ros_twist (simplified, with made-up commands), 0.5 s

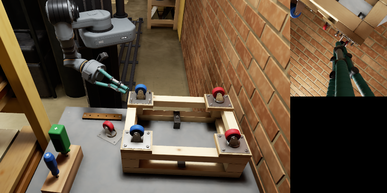R 535 -33 190, 80 57 -19, -24 2 -97, 7. Base. Camera 1233 -269 775, -69 33 -65, 42 91 1

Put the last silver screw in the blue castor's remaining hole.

twist: {linear: {x: 0.004, y: 0.020, z: -0.014}, angular: {x: -0.08, y: -0.35, z: -0.04}}
gripper: {position: 0.007}
cmd_vel: {linear: {x: 0.000, y: 0.000}, angular: {z: 0.000}}
